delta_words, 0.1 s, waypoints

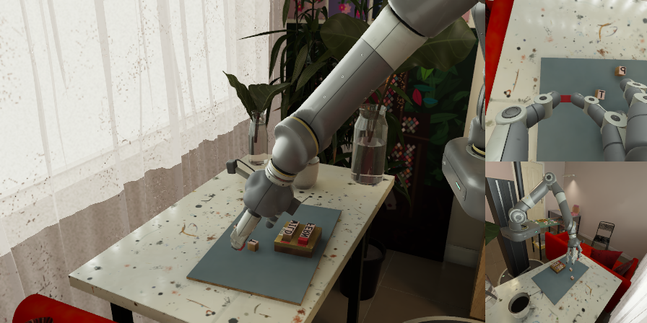R -12 518 865, -41 88 22, 41 -3 91, 16, tips 0 -21 175, 30 96 176, 0 18 178, -30 98 175. Camera 615, -1 37 93, 100 2 0

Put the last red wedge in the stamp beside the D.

R right 17 away 13 cw 16 close 15t500504499i500500500m500492497r500500500
